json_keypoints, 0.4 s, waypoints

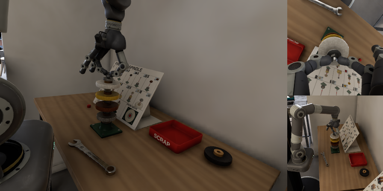R 354 341 248, -5 5 -100, -70 71 7, 13, tips 0 -21 157, 30 102 173, 0 15 159, -30 102 173. Camera 199 -324 374, 42 86 -28, 91 -41 11
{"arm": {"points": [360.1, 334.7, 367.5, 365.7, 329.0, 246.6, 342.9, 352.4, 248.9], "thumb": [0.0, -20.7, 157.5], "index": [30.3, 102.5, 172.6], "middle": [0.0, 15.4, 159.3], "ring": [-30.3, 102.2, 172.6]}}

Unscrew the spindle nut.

{"arm": {"points": [361.7, 338.5, 366.4, 363.4, 338.8, 246.0, 343.5, 340.4, 247.4], "thumb": [0.0, -17.4, 156.4], "index": [30.3, 102.4, 172.7], "middle": [0.0, 9.8, 157.6], "ring": [-30.3, 102.7, 172.2]}}
